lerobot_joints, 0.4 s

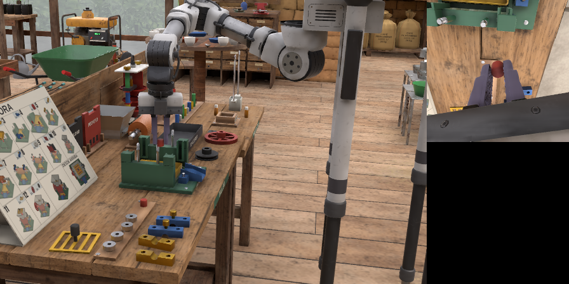R joints 25 108 -95 121 -77 77 166, 581 242 962, 0 1 -100, -96 -29 -1, 17. Torso joints 669. Base. Camera 191 1586 1399, 17 -94 -30, -98 -19 2
{"j1.pos": 25.1, "j2.pos": 108.2, "j3.pos": -94.7, "j4.pos": 120.6, "j5.pos": -76.7, "j6.pos": 76.6, "j7.pos": 166.5, "grip.pos": 15, "t1.pos": 668.6, "forward.pos": 0.0, "left.pos": 0.0, "turn_left.pos": 0.0}

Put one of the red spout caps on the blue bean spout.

{"j1.pos": 44.6, "j2.pos": 109.2, "j3.pos": -93.7, "j4.pos": 134.4, "j5.pos": -78.7, "j6.pos": 73.9, "j7.pos": 171.7, "grip.pos": 0, "t1.pos": 668.2, "forward.pos": 0.0, "left.pos": 0.0, "turn_left.pos": 0.0}
